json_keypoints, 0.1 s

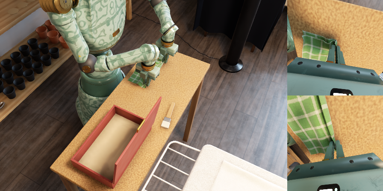R 382 -89 14, -4 0 -100, 100 -2 -4, 9. L 384 105 16, -4 0 -100, 100 -1 -4, 4. Base. Camera 846 -910 1067, -32 55 -77, 86 51 1
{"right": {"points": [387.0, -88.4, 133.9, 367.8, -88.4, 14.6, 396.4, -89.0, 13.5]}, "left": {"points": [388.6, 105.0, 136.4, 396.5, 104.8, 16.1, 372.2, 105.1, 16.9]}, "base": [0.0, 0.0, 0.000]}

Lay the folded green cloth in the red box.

{"right": {"points": [383.2, -88.3, 133.5, 364.7, -88.6, 14.3, 390.2, -89.1, 13.1]}, "left": {"points": [383.8, 104.0, 133.6, 390.5, 104.1, 13.1, 365.4, 104.6, 14.3]}, "base": [-0.2, -0.1, 0.000]}
